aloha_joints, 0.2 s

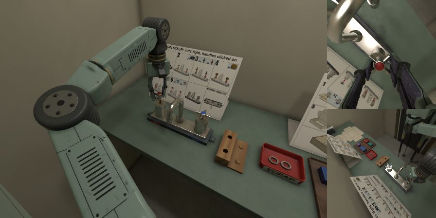R joints -78 107 80 77 74 104 132, 680 343 160, -1 -1 -100, -71 71 0, 36. Torso joints 583. Base. Head 31 40. Camera 229 44 523, 66 40 -64, 52 -86 0
[-1.358, 1.869, 1.392, 1.344, 1.300, 1.811, 2.310, 0.30, 0.583, 0.000, 0.000, 0.000, 0.544, 0.691]

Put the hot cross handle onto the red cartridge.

[-1.316, 1.864, 1.411, 1.290, 1.323, 1.799, 2.330, 0.18, 0.583, 0.000, 0.000, 0.000, 0.543, 0.691]
